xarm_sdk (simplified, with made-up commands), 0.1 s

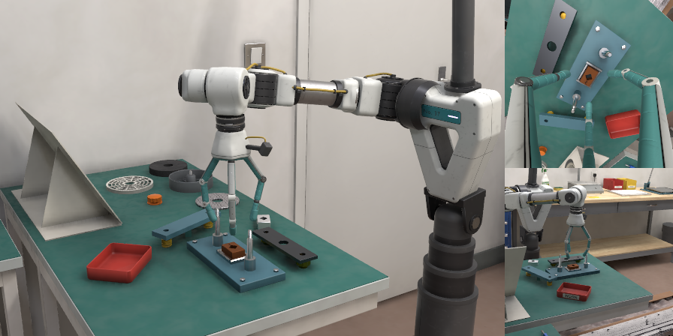R 666 -75 102, -1 0 -100, 100 -6 -1, 84, tips 0 -48 200, 42 24 199, -42 24 200. Camera 1344 970 607, -55 -78 -30, -82 57 -1
arm.set_servo_cartesian([666.2, -75.2, 101.9, -179.4, -0.2, 86.4])
arm.set_gripper_position(409)
arm.move_thumb(0.0, -48.4, 199.6)
arm.move_index(42.2, 24.4, 199.4)
arm.move_middle(-41.7, 24.2, 199.8)

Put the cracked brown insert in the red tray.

arm.set_servo_cartesian([675.7, -77.9, 80.7, -180.2, -0.1, 86.1])
arm.set_gripper_position(408)
arm.move_thumb(0.0, -48.2, 199.6)
arm.move_index(41.9, 24.3, 199.4)
arm.move_middle(-42.4, 24.7, 199.8)
